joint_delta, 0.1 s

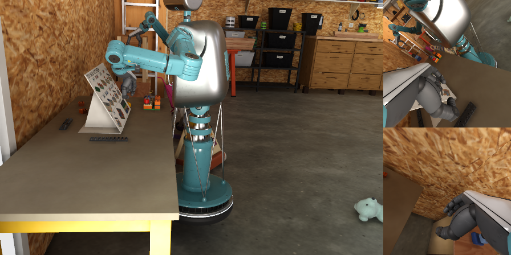R joints 62 54 -19 121 56 -108 40, 500 -329 1035, 0 0 -100, 100 -9 0, 40, tips 15 19 124, 21 74 125, 4 74 125. L joints -46 60 69 101 114 -109 -98, 227 518 908, 2 -1 -100, 0 100 -1, 26, tips 16 -18 106, 17 -75 107, 6 -44 75. Torso joints 238. Base. Camera -236 1783 1223, 15 -94 -31, -98 -17 5

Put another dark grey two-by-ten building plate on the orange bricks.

R500500500500500500500501t500499500i500500500m500500500 L521541426409481557471501t500500500i500500500m500500500 B500500500
